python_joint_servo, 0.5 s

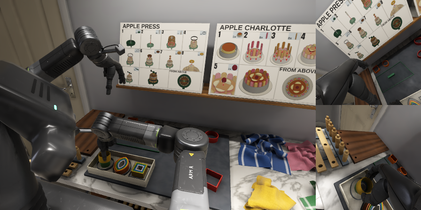R joints 90 -2 -88 87 61 -73 64, 438 183 934, -13 2 -99, 86 50 -10, 44, tips 14 17 124, 24 76 126, 7 75 125, -10 43 56, -22 42 51. L joints 112 32 -71 84 74 -97 49, 554 153 1205, 0 0 -100, -100 0 0, 96, tips 15 12 123, 23 -106 124, 6 -106 125, -10 -40 66, -21 -39 60. Torso joints 270. Base. Camera -76 -231 1505, 83 27 -48, 30 -95 -2
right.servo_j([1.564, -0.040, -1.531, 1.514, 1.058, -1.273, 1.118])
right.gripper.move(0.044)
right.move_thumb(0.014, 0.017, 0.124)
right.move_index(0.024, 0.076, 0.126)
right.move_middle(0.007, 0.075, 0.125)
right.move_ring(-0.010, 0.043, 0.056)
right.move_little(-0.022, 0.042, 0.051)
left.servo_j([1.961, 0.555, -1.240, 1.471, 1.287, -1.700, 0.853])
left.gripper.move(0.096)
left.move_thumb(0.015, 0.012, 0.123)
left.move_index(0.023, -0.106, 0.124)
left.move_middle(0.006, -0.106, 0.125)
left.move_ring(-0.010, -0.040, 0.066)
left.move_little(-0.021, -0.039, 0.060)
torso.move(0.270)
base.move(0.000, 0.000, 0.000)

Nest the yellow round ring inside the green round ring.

right.servo_j([1.561, -0.038, -1.615, 1.645, 0.823, -1.287, 1.274])
right.gripper.move(0.029)
right.move_thumb(0.015, 0.035, 0.120)
right.move_index(0.023, 0.067, 0.124)
right.move_middle(0.006, 0.068, 0.123)
right.move_ring(-0.010, 0.042, 0.056)
right.move_little(-0.021, 0.042, 0.051)
left.servo_j([1.960, 0.554, -1.240, 1.469, 1.287, -1.700, 0.853])
left.move_ring(-0.010, -0.041, 0.066)
left.move_little(-0.021, -0.039, 0.059)
